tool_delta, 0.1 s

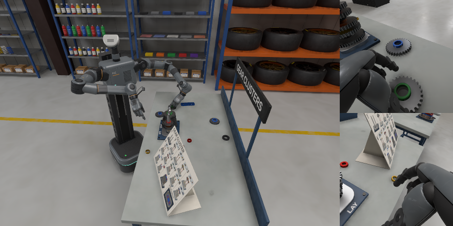R -206 839 1152, 36 93 6, 5 5 -100, 52, tips 16 0 124, 28 93 124, 6 44 75, -13 40 66. L 30 998 1528, -36 90 23, 47 -4 88, 62, tips 17 7 124, 28 -100 125, 6 -44 74, -13 -40 66. Base. Camera 1881, 0 58 81, 100 0 0

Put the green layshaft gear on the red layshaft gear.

R500500500500500500499t500500500i501500500m500500500r500500499 L494498516500500500499t500500500i500500500m500500499r500500500 B500500500
